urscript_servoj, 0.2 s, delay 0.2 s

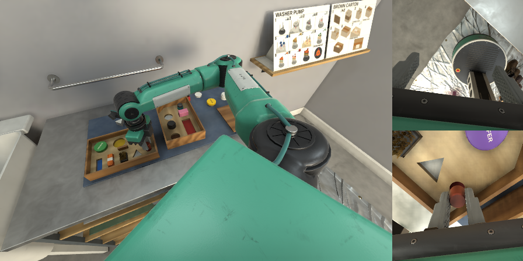R joints 79 48 -88 120 80 -89 39, 474 -198 63, 0 0 -100, 53 -85 0, 22. L joints 101 62 -69 116 110 -115 60, 447 306 345, 0 0 -100, 0 -100 0, 110. Torso joints 575. Base. Head -50 50. Camera 91 -69 566, 42 -48 -77, -76 -64 -1
servoj([1.3710, 0.8392, -1.5316, 2.0922, 1.4045, -1.5550, 0.6889]) # right
rq_move(203) # right
servoj([1.7664, 1.0773, -1.2033, 2.0237, 1.9228, -2.0020, 1.0443]) # left
rq_move(0) # left
set_torso([0.575])
set_base([0.000, 0.000, 0.0000])
set_head([-0.8701, 0.8747])

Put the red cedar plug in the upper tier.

servoj([1.3548, 0.8380, -1.5394, 2.0872, 1.3851, -1.5426, 0.6867]) # right
rq_move(230) # right
set_base([0.000, 0.000, -0.0001])
